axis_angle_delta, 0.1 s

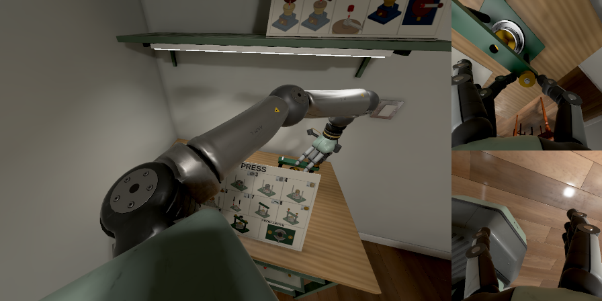R 67 -350 375, 9 -12 -99, -43 -90 7, 126, tips 0 -75 145, 23 74 147, 0 74 147, -23 74 147. L 706 260 1011, 1 0 -100, 98 -18 1, 35, tips 0 27 145, 23 -92 138, 0 -25 147, -23 -90 140. Base. Head 58 41. Camera 99 71 1499, 41 64 -65, 84 -54 0

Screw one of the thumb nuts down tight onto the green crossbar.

right position: 0.0 0.0 0.0; rotation: -0.54 -0.83 -0.14 0.1; thumb: 0.0 0.0 0.0; index: 0.0 0.0 0.0; middle: 0.0 0.0 0.0; ring: 0.0 0.0 0.0
left position: 0.0 -0.1 0.1; rotation: -0.01 0.01 1.00 28.7; gripper: 3.5; thumb: 0.0 0.0 0.0; index: 0.0 -1.0 -0.8; middle: 0.0 0.0 0.0; ring: 0.0 -1.1 -0.8
head: -0.1 0.0
